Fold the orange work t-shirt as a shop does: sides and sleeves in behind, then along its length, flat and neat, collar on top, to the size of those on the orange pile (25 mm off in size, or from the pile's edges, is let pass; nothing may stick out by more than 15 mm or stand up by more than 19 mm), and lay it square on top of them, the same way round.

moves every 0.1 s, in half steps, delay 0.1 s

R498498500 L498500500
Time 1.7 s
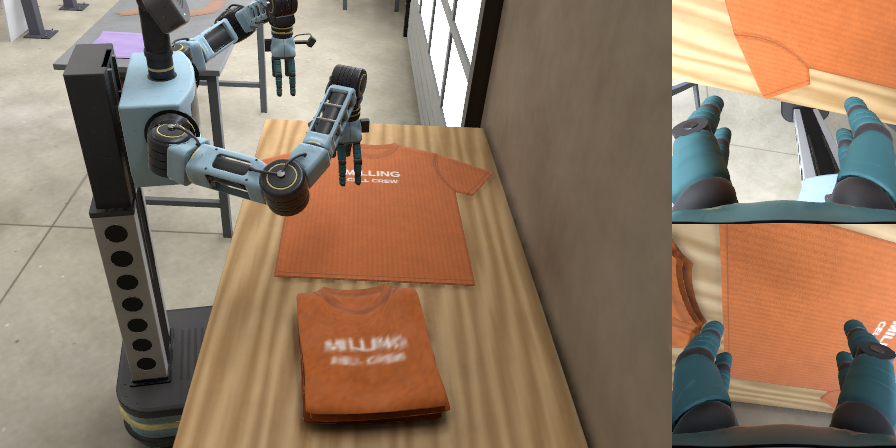C537 R500700574500600500484500599111t519434631i519566631m481566631r481434631e467677513 L458683659500600500517500401111t519566631i519434631m481434631r481566631e420663715

B500505494
B502517481
B504532464
R498498508 B505544451
B505549445
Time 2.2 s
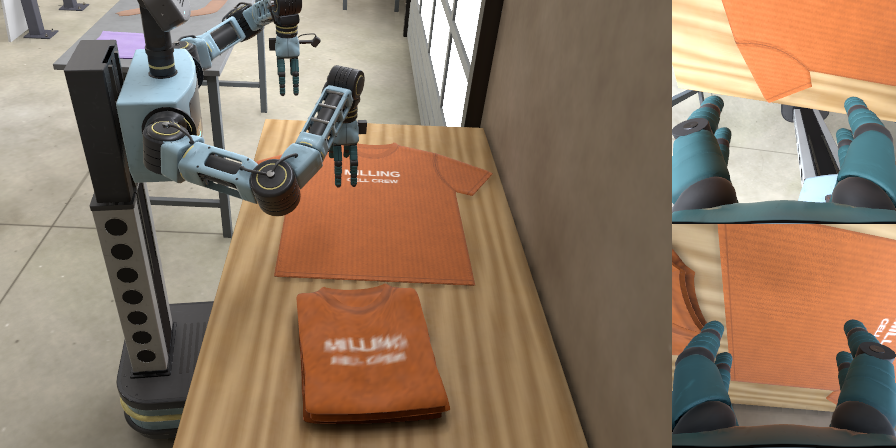C537 R497700573500600500493500600111t519434631i519566631m481566631r481434631e459676517 L464683662500600500507500400111t519566631i519434631m481434631r481566631e430663722

B505545449
B504535460
L498496488 B503519478
hold
hold
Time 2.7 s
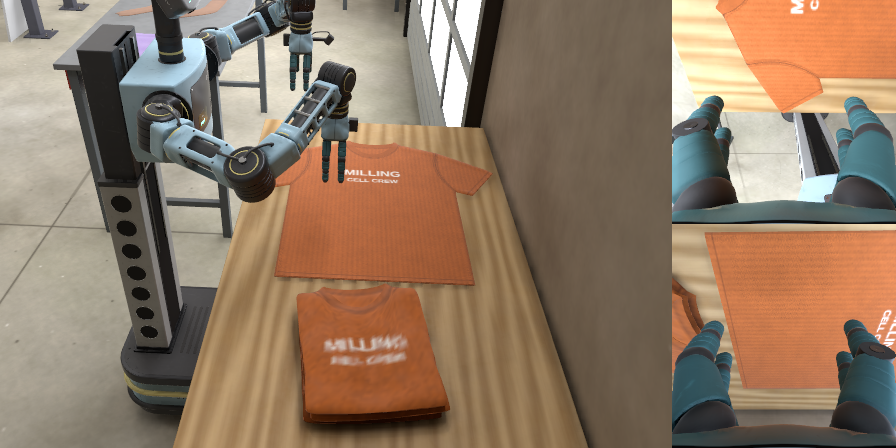C537 R494700576500600500505500600111t519434631i519566631m481566631r481434631e448677522 L471683668500600500496500400111t519566631i519434631m481434631r481566631e445663730

hold
R496498504
hold
hold
hold
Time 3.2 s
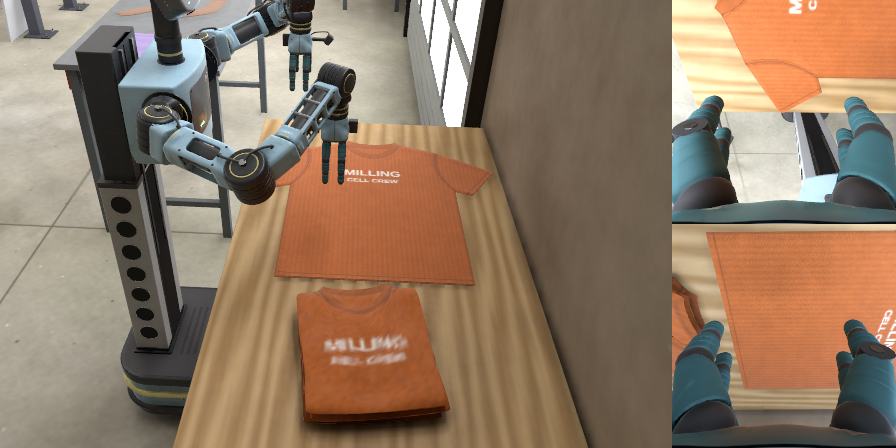C537 R494700575500600500504500600111t519434631i519566631m481566631r481434631e448676522 L470683667500600500496500400111t519566631i519434631m481434631r481566631e444663730

hold
hold
hold
Rt500501500i500499500m500499500r500501500 Lt500499500i500501500m500501500r500499500
R498502498500496500500t500512500i500488500m500488500r500512500 L500504502500496500500t500488500i500512500m500512500r500488500
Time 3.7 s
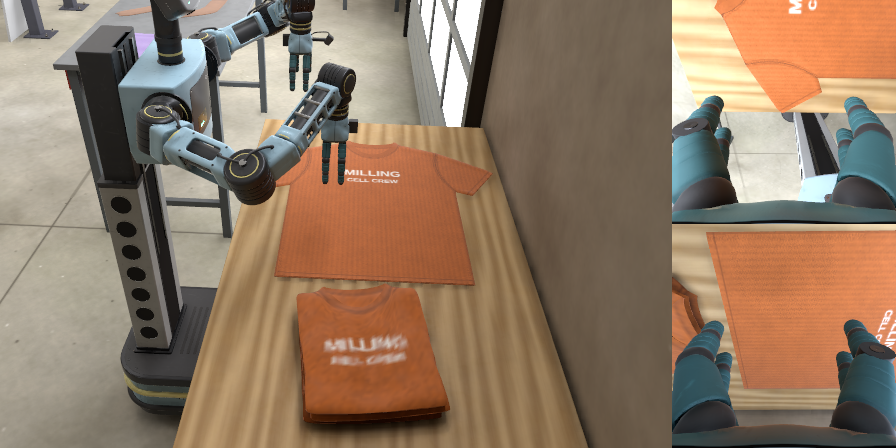C537 R494700575500600500504500600111t519434631i519566631m481566631r481434631e448677522 L470683667500600500496500400111t519566631i519434631m481434631r481566631e444663730

R496508494500492500500e494494492 L502510504500492500500e494500506
R494514490500486500500t500511500i500489500m500489500r500511500e490492486 L504518506500486500500t500489500i500511500m500511500r500489500e488496510
R494518486500482500500t500510499i500490499m500490499r500510499e486490482 L506524510500482500500t500489500i500511500m500511500r500489500e484496514
R492522482500476500500t500511500i500489500m500489500r500510500e484492478 L510532512500476500500t500489500i500511500m500511500r500489500e480496518
R492526478500472500500t500511500i500489500m500489500r500511500e480490476 L512538516500472500500t500489500i500511500m500511500r500489500e478496518
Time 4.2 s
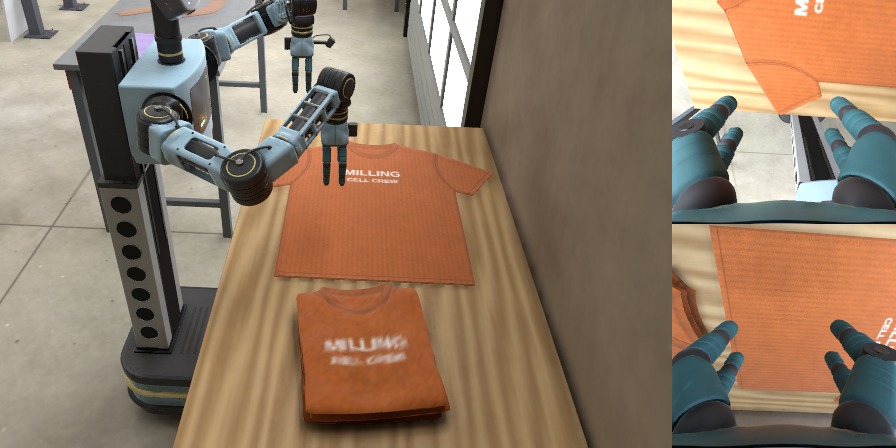C537 R493702573500600500496500600085t519450631i519551631m481551631r481449631e447676520 L471686668500600500504500400085t519550631i519449631m481449631r481551631e443662731

R492532474500468500500t500512500i500489500m500489500r500511500e476488472 L516544518500466498500t500489500i500511500m500511500r500489500
R492536472500464500500t500505500i500490500m500490500r500510500e474486470 L516550520500464498500t500496500i500510500m500510500r500490500
R490540470500460500500t500505500i500496500m500496500r500504500 L518554520500460498500t500496500i500504500m500504500r500496500
R492540470500460500500t500501500i500500499m500500499r500500499 L518556522500460500500t500497500i500504500m500504500r500496500
R490540470500458500500t500509499i500490499m500490499r500510499 L520556522500460500500t500491499i500511499m500511499r500489499
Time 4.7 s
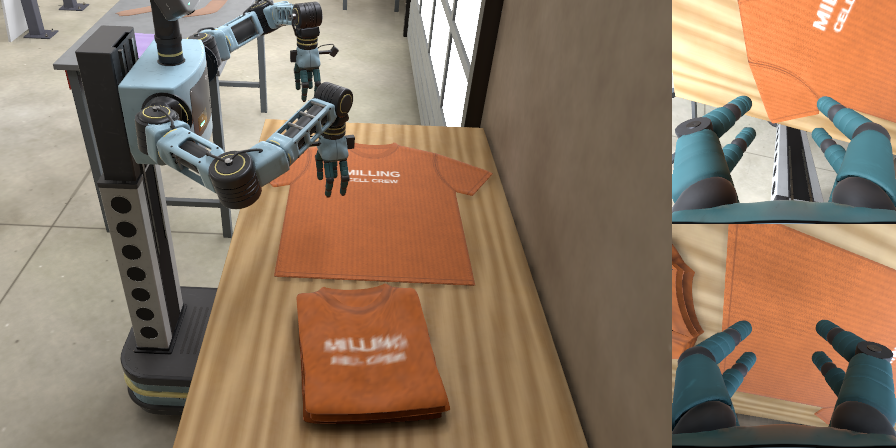C537 R492710568500600500472500596060t519462631i519538631m481538631r481461631e442673514 L475696672500600500529500404061t519539631i519461632m481461632r481539631e439663735

R490540470500460500500t500501500i500498500m500498500r500503500 L520556522500460500500t500498500i500502500m500502500r500498500
R490540470500460500500t500508499i500487499m500487499r500513499 L518556522500460498500t500490498i500515497m500515497r500484497
R490542470500460500500t500497500i500502500m500502500r500498500 L518556522500458498500t500503500i500497500m500497500r500503500
R490542470500458500500 L518556522500458498500i500496500m500496500r500504500
R490542470500458500500 L520556522500458500500
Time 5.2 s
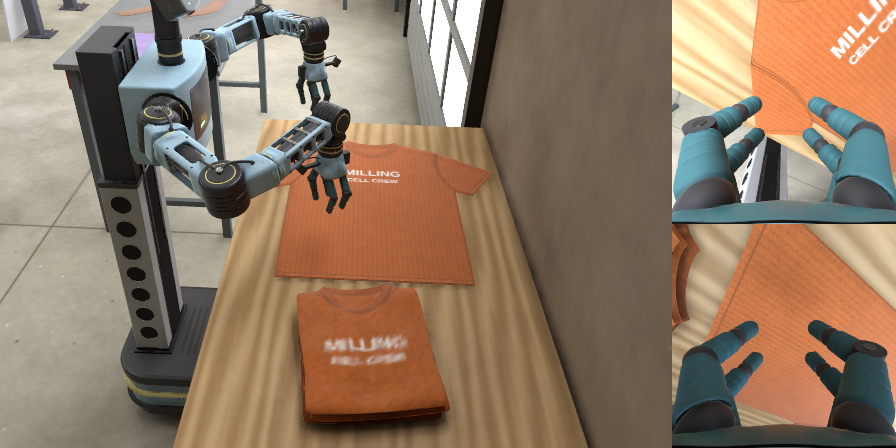C537 R491718562500600500445500583048t519467631i519532631m481532631r481468631e437676510 L480708677500600500555500417046t519532631i519470631m481470631r481530631e436668737

R490540470500458500500 L520556522500460500500
R492540468500460500500 L518556522502460500500
R492540470500460500500 L518556522502460498500
R490540470500460500500 L518556522500460498500
R490542470500460500500 L520554522500458498500
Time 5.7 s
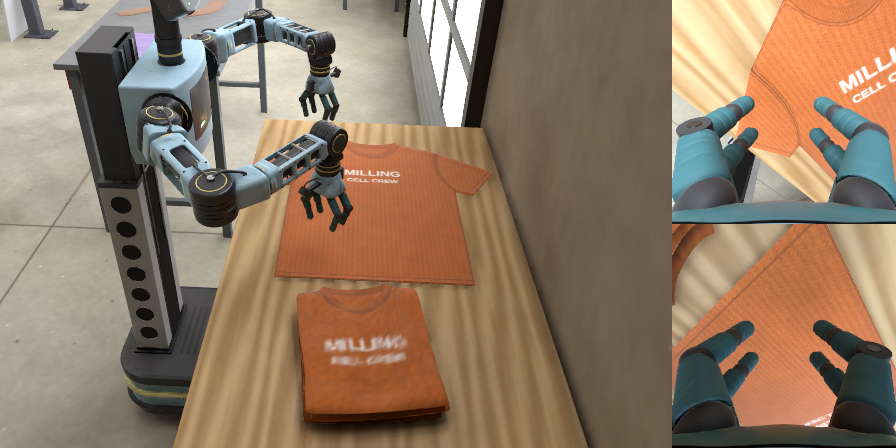C537 R489727555499600500423500563055t519464631i519536631m481536631r481464631e432679506 L484720681499600500577500437056t519536631i519464631m481464631r481536631e434672739

R490540468500460498500 L520556522500458498500
R490540470500458498500 L520556522500458500500
R490540470500458498500 L518556522500460500500
R490540470500460500500 L518554522500460498500
R490540470500460500500 L518554522500460498500
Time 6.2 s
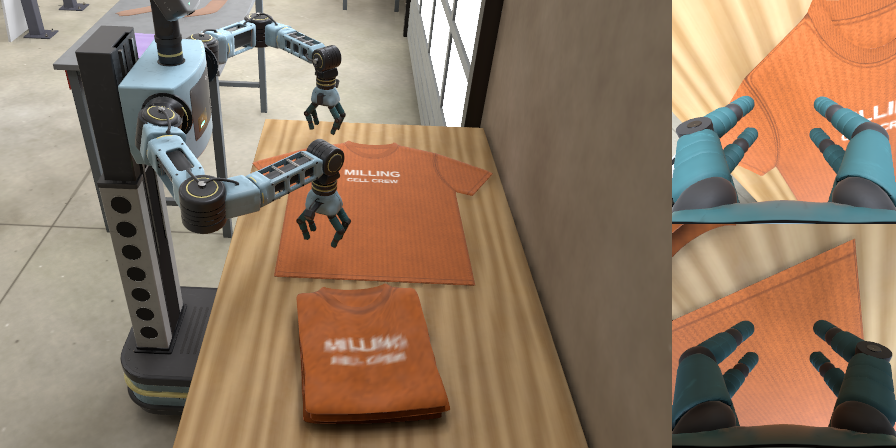C537 R488736549500600500407500538056t519464631i519536631m481536631r481464631e427681503 L488732686499600500593501462056t519536631i519464631m481464631r481536631e433675739

R492538472500462500500 L518550520500462498500
R492534474498466500500 L516546518500466500500
R494528478498472498500 L514540516502470498500
R494524482500476500500 L510534514500476498500
R494518486500480500500 L508526510500480498500
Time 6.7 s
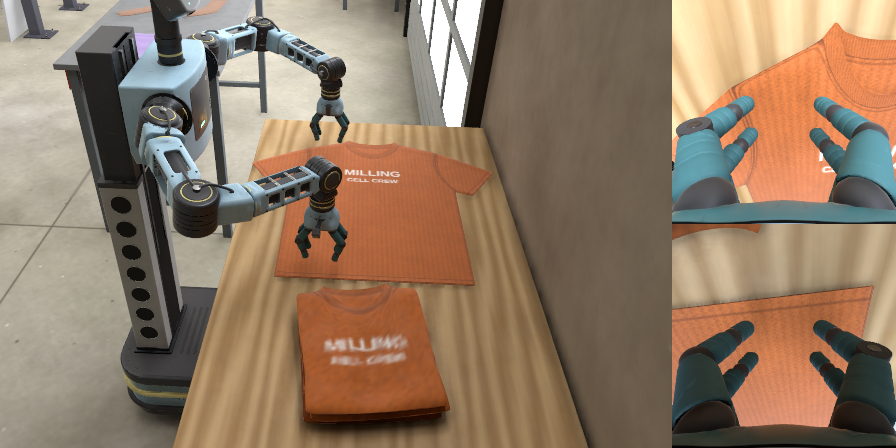C537 R487743544500600500401500513056t519464631i519536631m481536631r481464631e423682501 L492743690500600500599500487056t519536631i519464631m481464631r481536631e434678739

R494514490500486500500 L506518508500486500500
R496508494 L502512504
R498504498500496500500 L500504502500496500500
hold
hold
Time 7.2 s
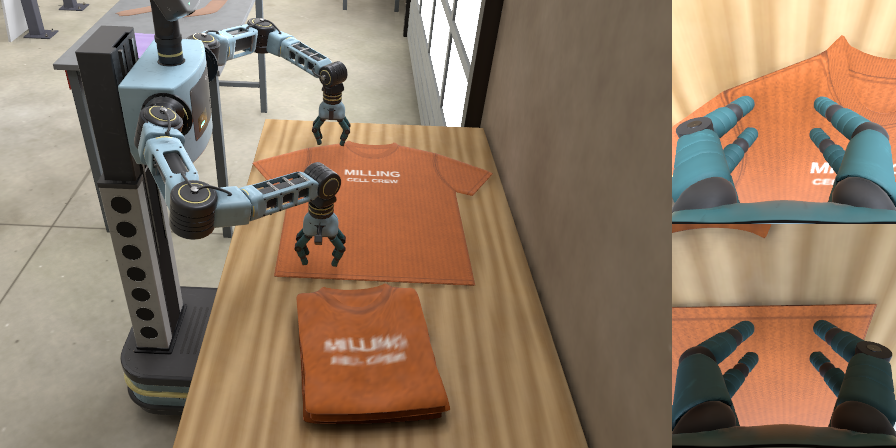C537 R486746542500600500400500505056t519464631i519536631m481536631r481464631e422683501 L493746691500600500600500495056t519536631i519464631m481464631r481536631e434679738

hold
hold
hold
R498498500
R496498500
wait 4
R498504500 L498504500
R498508500 L498508500
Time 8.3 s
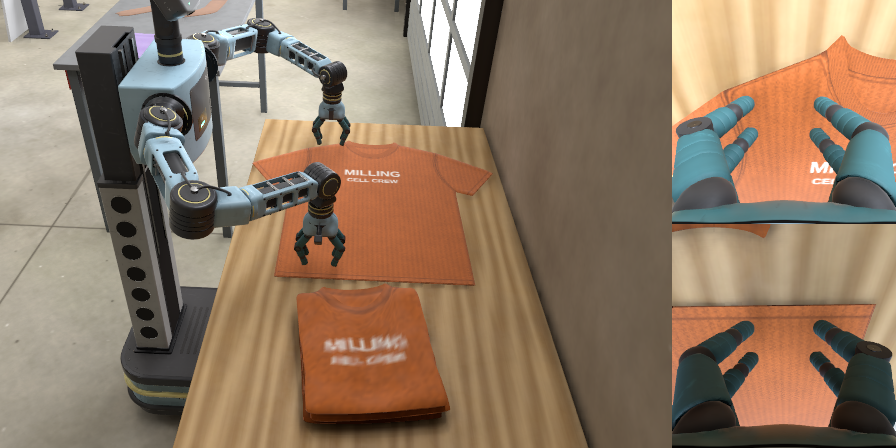C537 R486746542500600500400500505056t519464631i519536631m481536631r481464631e422683501 L493746691500600500600500495056t519536631i519464631m481464631r481536631e434679738

R498512500 L496512500
R498514500 L498512500
R498514500 L498514500
R498514500 L498514500
R498514500 L498514500
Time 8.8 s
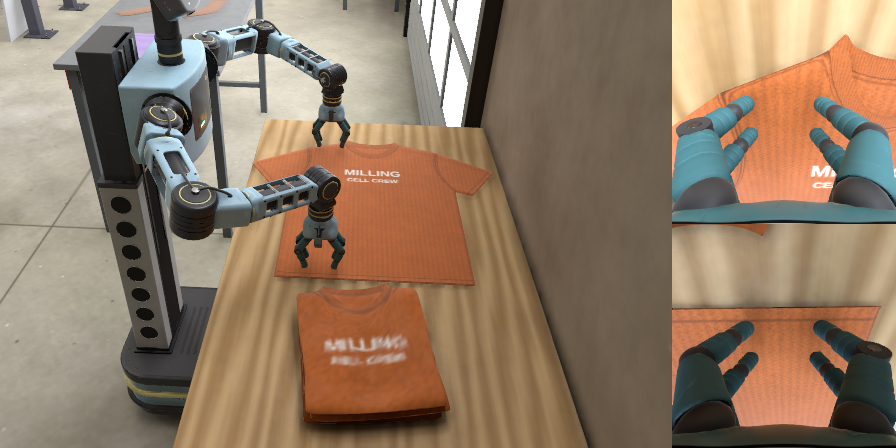C537 R486748542499600500400499505056t519464631i519536631m481536631r481464631e422683501 L493748691500600500600500495056t519536631i519464631m481464631r481536631e434680738

R498514500 L498514500
R498514500 L498514500
R498512500 L498514500
R498512500 L498512500
R498510500 L498510500
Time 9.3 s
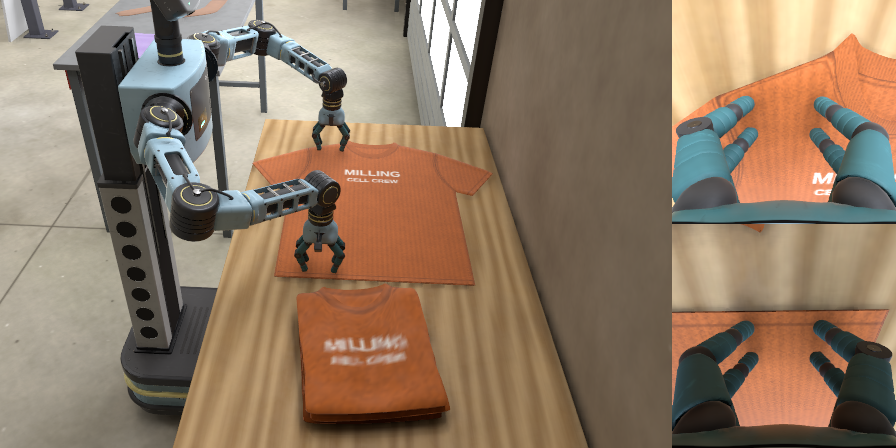C537 R486751542500600500400500505056t519464631i519536631m481536631r481464631e422684501 L493751691500600500600500495056t519536631i519464631m481464631r481536631e434681738

R498508500 L498508500
R498508500 L498508500
R498508500 L498508500
R498508500 L498508500
R498508500 L498508500
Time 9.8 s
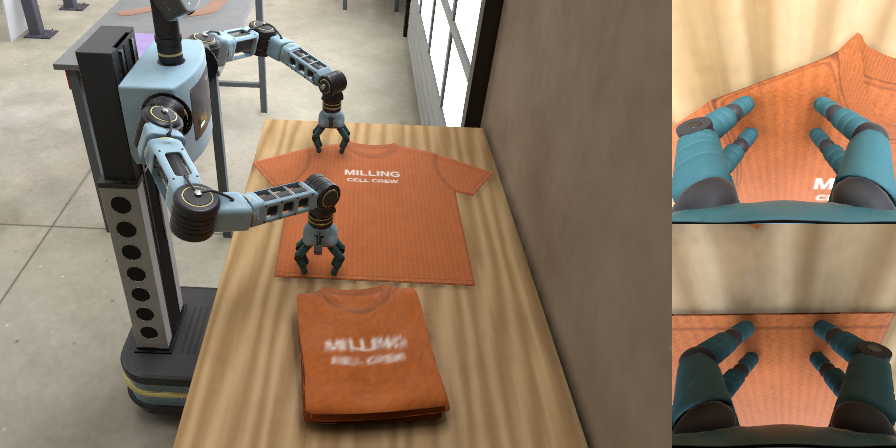C537 R486753542500600500400500505056t519464631i519536631m481536631r481464631e422685501 L493753691500600500600500495056t519536631i519464631m481464631r481536631e435682738

R498508500 L498508500
hold
R500498500 L498498500
hold
Rm500501500
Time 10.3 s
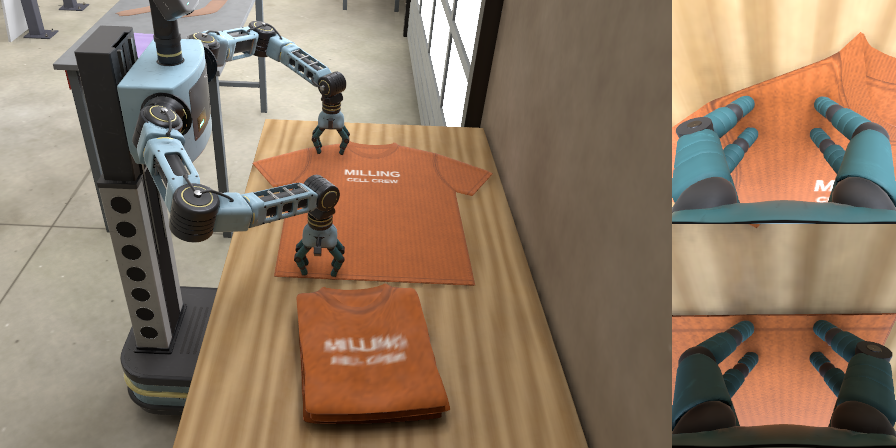C537 R486754542500600500400500505056t519464631i519536631m481536631r481464631e422685502 L493754691500600500600500495056t519537631i519464631m481464631r481537631e435682737

R498500500t500499501i500501501
L498500500
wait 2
R498502500i500500499 L498502500
R498504500
L498504500
R498504500
Rt500499499i500501500 Lm500499500
R498506500500500500500 Lt500500501
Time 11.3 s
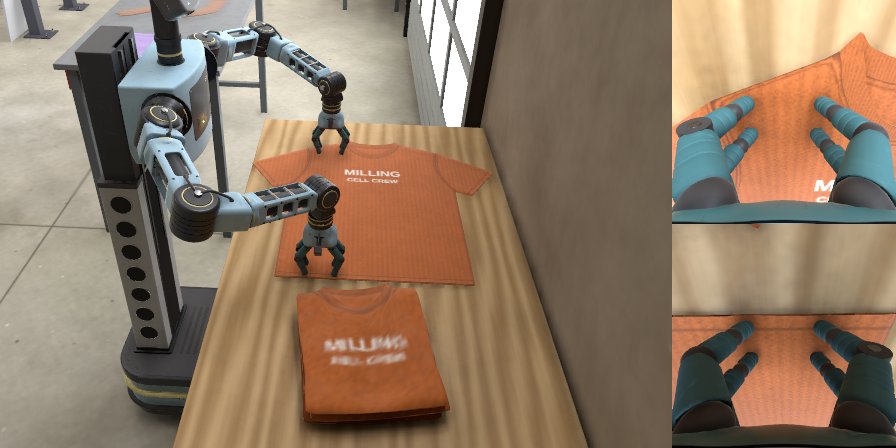C537 R486754542500600500400500505056t519464631i519536631m481536631r481464631e422685502 L493754691500600500600500495056t519537631i519464631m481464631r481537631e435682737

hold
R498504500
Rm500501501
Ri500501501
Rt500500501r500500501
hold
Lt500500499i500499500
Rt500503500i500497500m500497500r500503500 Lt500497499i500503500m500503500r500496500
Rt500505500i500495500m500495500r500505500 Lt500495499i500505500m500505500r500495500
L498504500t500495500
Rt500505500i500495500m500495500r500505500 Lt500495500i500505500m500505500r500495500
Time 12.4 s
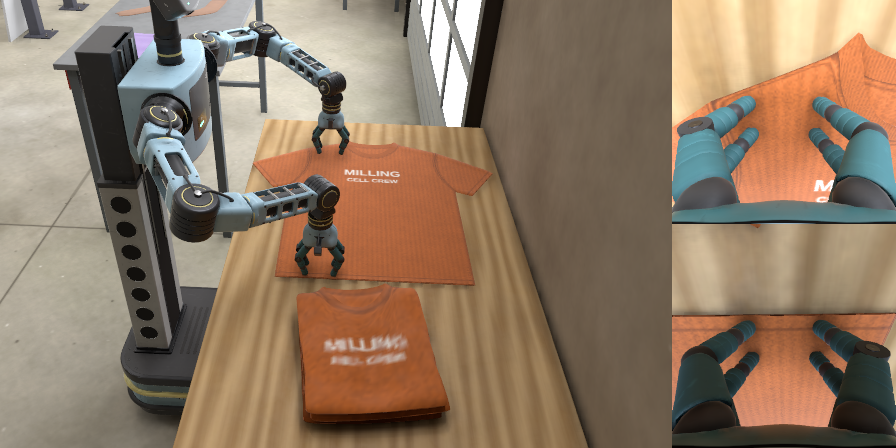C537 R486754542500600500400500505052t519466631i519535631m481535631r481465631e422685502 L493754691500600500600500495052t519534631i519466631m481465631r481535631e435682737

Rt500505500i500495500m500495500r500505500 Lt500495500i500505500m500505500r500495500
Rt500505500i500495500m500495500r500505500 Lt500495500i500505500m500505500r500495500
Rt500505500i500495500m500495500r500506500 Li500505500m500505500r500495500
Rt500505500i500495500m500495500 Lt500495500i500505500m500505500r500495500
Rt500505500i500495500m500495500r500506500 Li500505500m500505500r500495500
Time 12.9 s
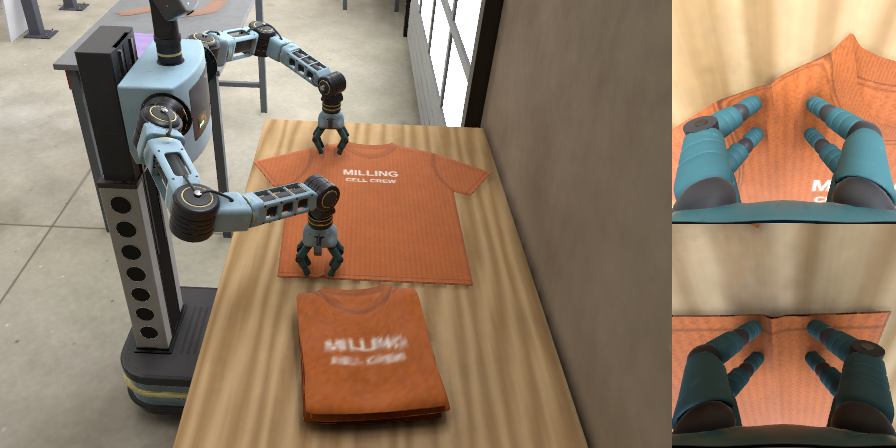C537 R486754542500600500400500505041t519472631i519530631m481530631r481471632e422685502 L493754691500600500600500495041t519529631i519471631m481470631r481530631e435682737

Rt500506500i500495500m500494500r500506500 Lt500495500i500505500m500505500r500495500
Rt500506500i500494500r500506500 Lt500496500i500505500m500499500r500501500
Rt500506500i500494500m500494500r500506500 Lt500496500i500505500
R498504500t500506500i500494500m500494500r500506500 Lt500496500i500505500m500498500
Rt500506500i500494500m500494500r500506500 Lt500495500i500505500
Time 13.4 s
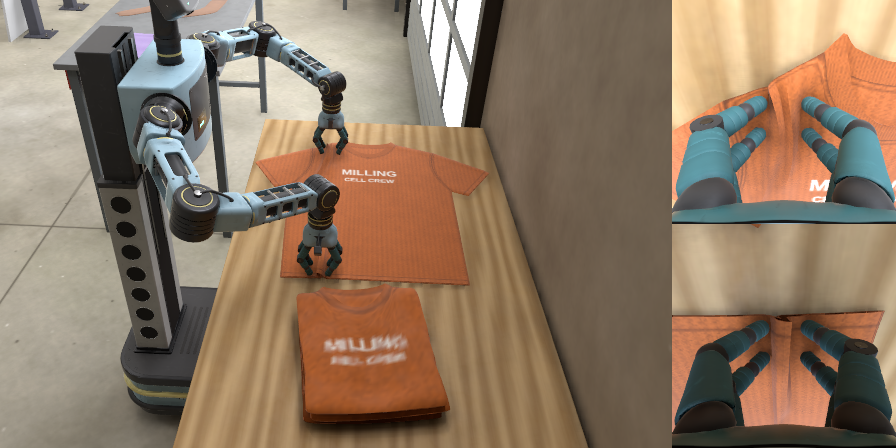C537 R486754542500600500400500505028t519479631i519523631m481525631r481477631e422685502 L493754691500600500600500495031t519524631i519477631m481473631r481527631e435682737

Rt500506500i500494500m500494500r500506500 Li500505500
R498506500t500506500i500494500m500494500r500506500 Lt500495500i500505500
Rt500506500i500494500m500494500r500506500 Lt500495500i500505500
Rt500506500i500494500m500494500r500506500 Lt500495500i500505500
Rt500506500i500494500m500494500r500506500 Lt500495500i500506500
